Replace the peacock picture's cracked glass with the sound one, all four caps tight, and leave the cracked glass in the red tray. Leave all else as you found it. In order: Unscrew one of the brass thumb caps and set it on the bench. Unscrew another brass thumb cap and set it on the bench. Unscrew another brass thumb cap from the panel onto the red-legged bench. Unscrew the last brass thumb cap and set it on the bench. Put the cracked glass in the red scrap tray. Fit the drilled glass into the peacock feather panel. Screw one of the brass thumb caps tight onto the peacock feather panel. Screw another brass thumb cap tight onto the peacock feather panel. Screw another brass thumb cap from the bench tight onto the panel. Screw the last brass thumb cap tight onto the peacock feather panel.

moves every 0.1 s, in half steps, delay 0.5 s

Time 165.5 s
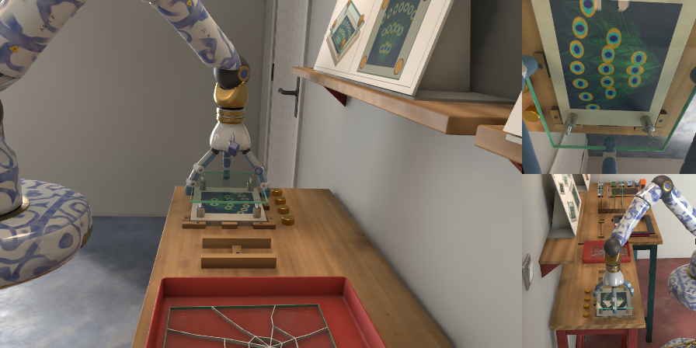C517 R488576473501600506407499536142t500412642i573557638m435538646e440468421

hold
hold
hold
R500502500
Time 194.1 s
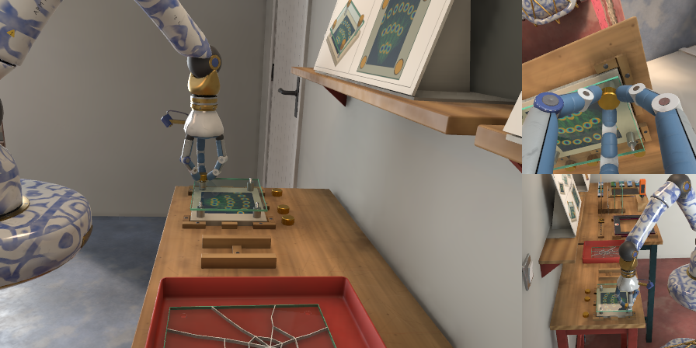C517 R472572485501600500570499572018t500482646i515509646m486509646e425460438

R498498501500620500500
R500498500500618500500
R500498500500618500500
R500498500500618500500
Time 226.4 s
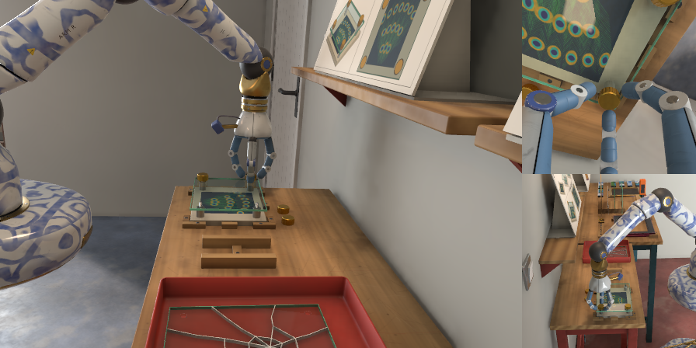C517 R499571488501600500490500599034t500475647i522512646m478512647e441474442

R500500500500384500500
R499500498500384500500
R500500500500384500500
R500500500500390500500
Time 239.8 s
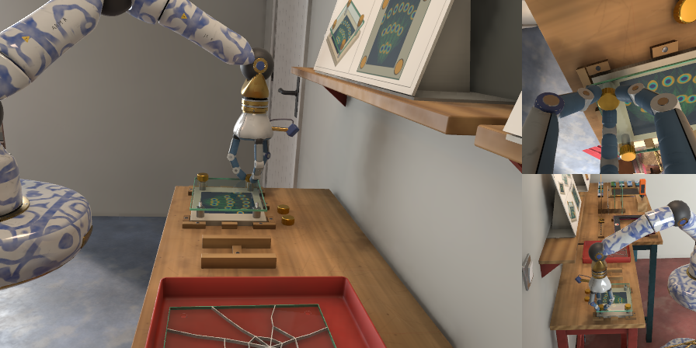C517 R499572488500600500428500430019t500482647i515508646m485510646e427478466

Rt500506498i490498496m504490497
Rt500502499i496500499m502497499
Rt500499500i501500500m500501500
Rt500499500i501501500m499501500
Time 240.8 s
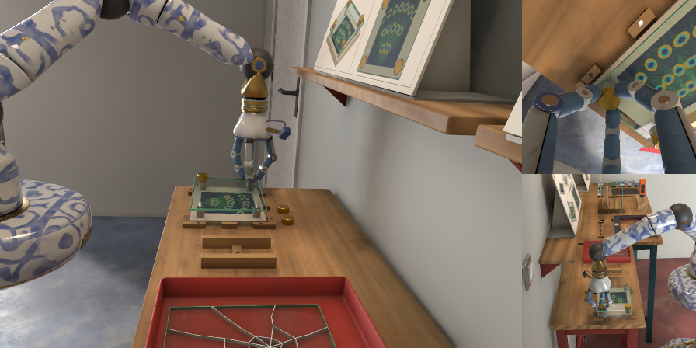C517 R499572488501600500406501465023t500481647i518505647m486514646e425480469

R520492458499396496500
R522498457499392496500m498499501
R522498457498390497500m499499500
R523500456495390496500
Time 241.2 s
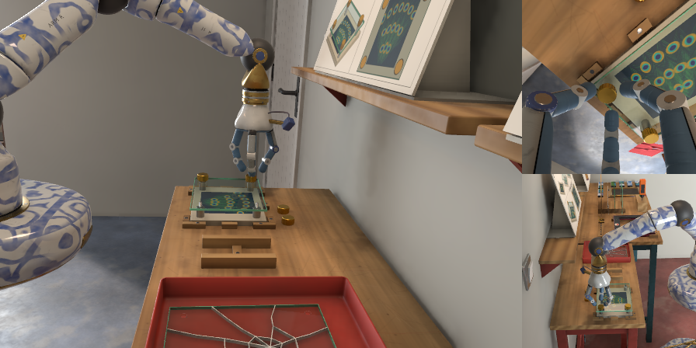C517 R500566486501600500413501450036t500473647i523511647m479515646e425478468

R522500457495390496500
R522498457495390496500
R522498457495390496500
R522500457495390496500
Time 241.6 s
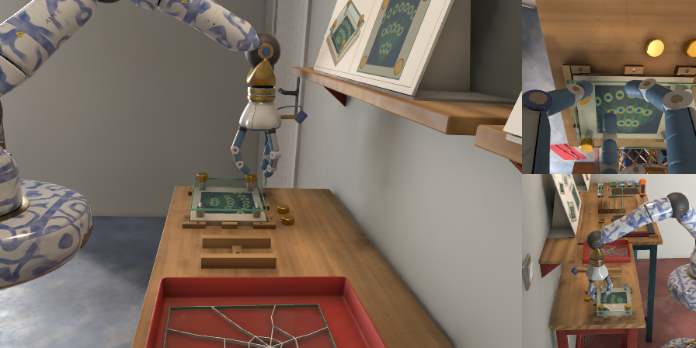C517 R505565477504600500471502404043t500471647i526515647m475515647e428473459

R523500458493390497500
R523500456492390496500
R522500457492390496500
R522500457492390496500
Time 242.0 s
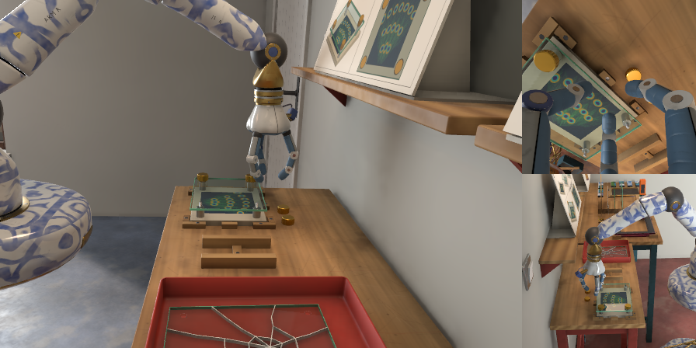C517 R509565468506600500549497413043t500471647i526515647m475515646e432471450

R523502458491390497500
R519512461489390495500e518504469
R515524468489390498500
R509536482489390498500
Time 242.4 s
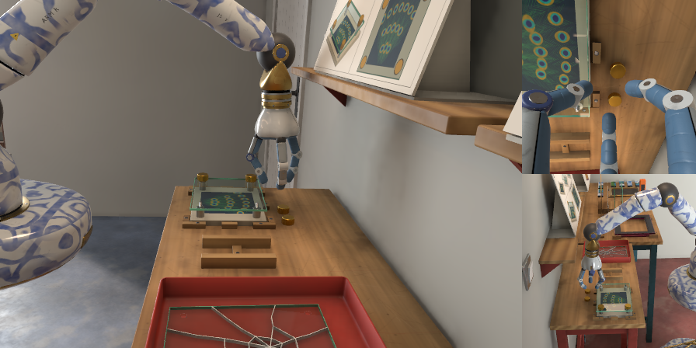C517 R514565459509600501597491476043t500471647i526515647m475515646e436469441

R506540491489398498500
R501526497494436499500
R500510500497474499500
hold
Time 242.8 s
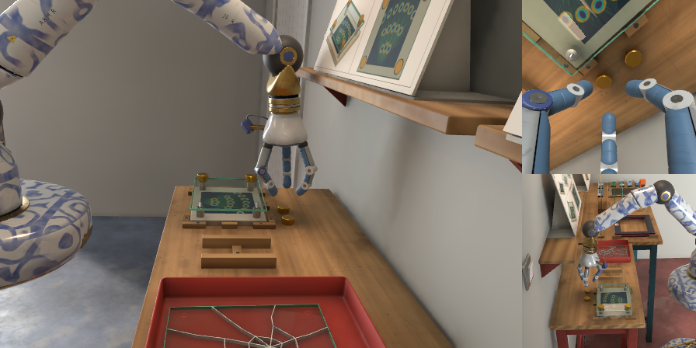C517 R519567450511599501584490553043t500471647i526515647m475515646e440469433

hold
R499518498t500503500i497499500m502499500
R499536498t500504499i496498499m503498499
R500538500t500507498i492495497m507496498
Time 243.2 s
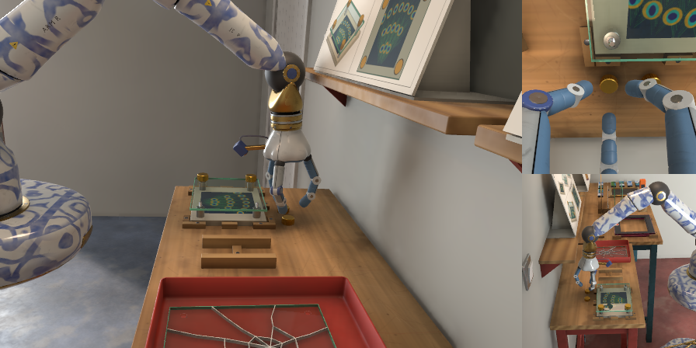C517 R520573448511599501540495592043t500471647i526515647m475515646e444472428

R500528500t500501500i499499500m501500500
R498514501m499500501
hold
R500500500
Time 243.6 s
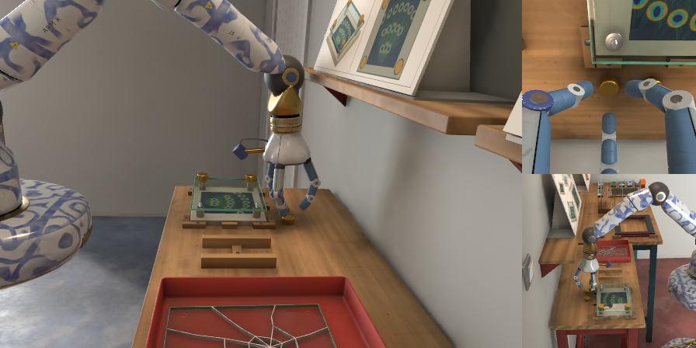C517 R520576448511599501539495592040t500472647i525514647m475514646e444473428

hold
Rt500503500i498499500m502499500
Rt500505500i496498500m504498500
Rt500505500m504498500
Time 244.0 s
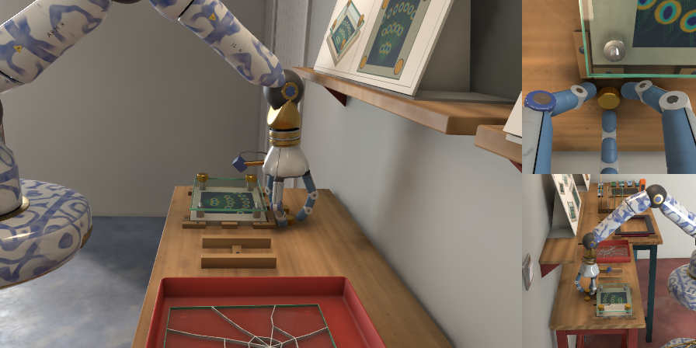C517 R520581448511599501539495592035t500474647i522513646m478513646e447475428

Rt500505500i496498500m504498500
Rt500505500i496497500m504498500
Rt500505500i496497500m504498500
R500502500t500505500i496497500m504498500
Rt500501499i499499499m501499499
R500498500t500507496i491495495m509495495
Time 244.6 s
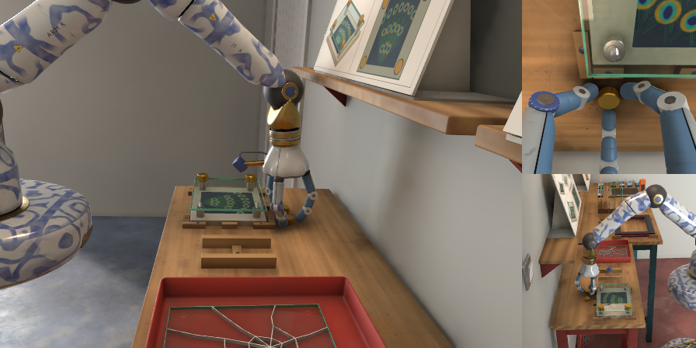C517 R520581448511599501539495592029t500478647i520511647m480511647e447475428

R499484498t500512494i484491491m516490491
R500468500500494500500t500517492i480489488m520488488
R500454500497464499500t500516492
R500448500493430500500
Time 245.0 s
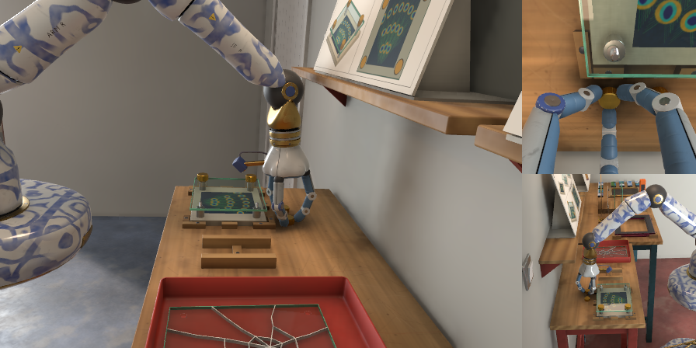C517 R520581448511599501539495592021t500483647i516509647m483510647e447475428

R497450499490404499500
R492456498489388498500
R480468499489386502500
R470478498492388506500
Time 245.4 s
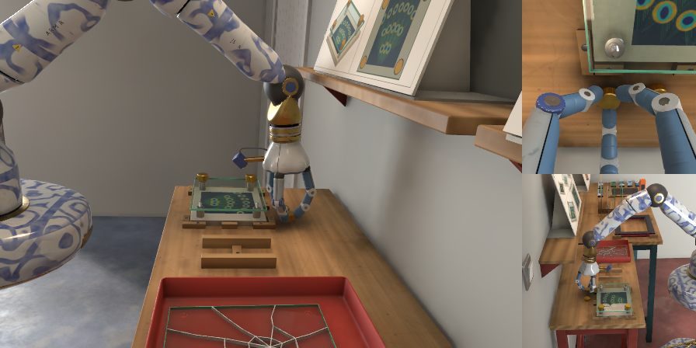C517 R520578448511599501538495592019t500484646i515509646m484509646e445474428

R465488497494390509500
R462496497497392509500
R460502498499392510500
R463506498502392511500
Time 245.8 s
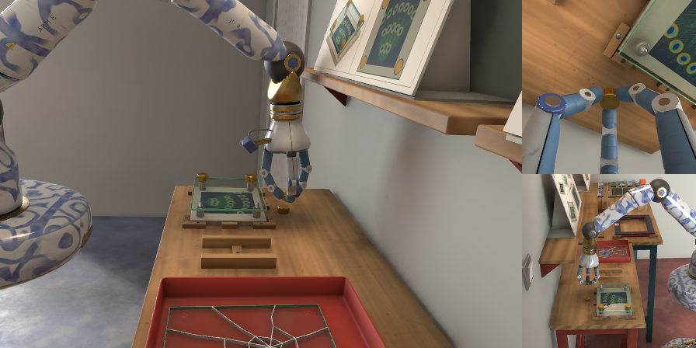C517 R519568448511599501475502597018t500484646i515509646m484510646e443470422

R470516498503390508500
R479526497503396505500
R489520498504436502500
R497506499503476501500
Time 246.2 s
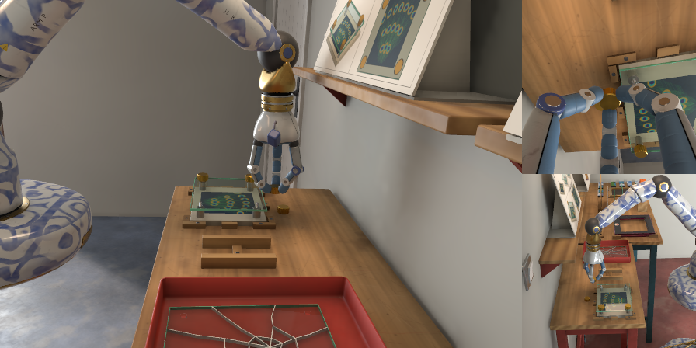C517 R512565448505600502412503548018t500484646i515509646m484510646e441469415

hold
hold
R500504500e506506494
R500508500e507510488
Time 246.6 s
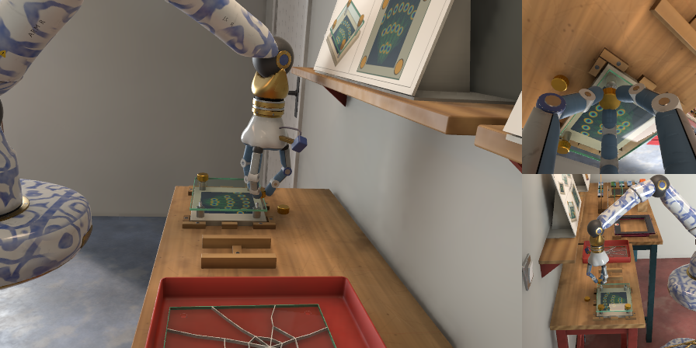C517 R505568447496600503404498472018t500484646i515509646m484510646e443471408

R501510497e507510488
R500508500e506508491
R500506500e506506494
R500504500500504500500
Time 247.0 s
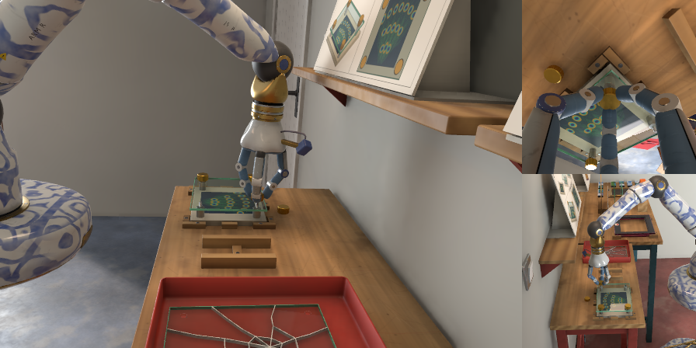C517 R504569447496600504408498462018t500484646i515509646m484510646e444472407

R499502498500528500500
R499502498500556500500
R499502498500586500500
R499502498498606501500
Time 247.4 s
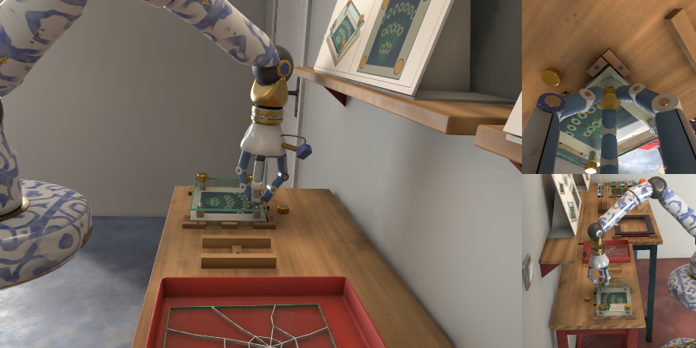C517 R504571447496600504408498462018t500484646i515509646m484510646e445474405

R497502499497616499500
R497502499497620499500
R497502499497620499500m518487489
R498502501497618502500
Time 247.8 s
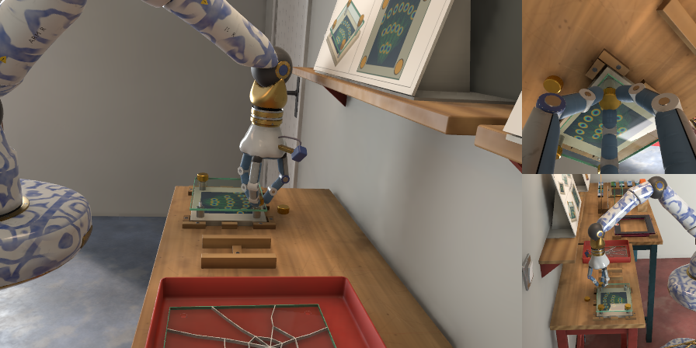C517 R504571447497600505402498481018t500484646i515508646m484510646e444473406

R498502501497618502500
R498502501497618502500
R499502503499620503500
R501502502499618503500
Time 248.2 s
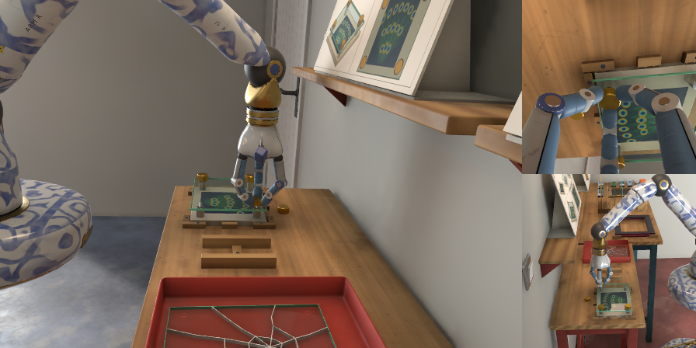C517 R504571447502600505419498559018t500484646i515508646m485510646e440468412

R501502502499618503500
R501502502499618503500
R501502502501618504500
R502502499502618503500
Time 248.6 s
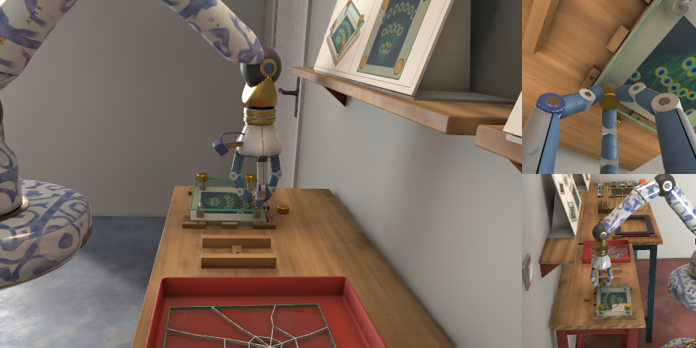C517 R504571447504600502481499598018t500484646i515508646m484510646e438466420

R502502499501618502500
R502502499500618500500i480491488m517488490
R500502500500618500500
R500502500500618500500
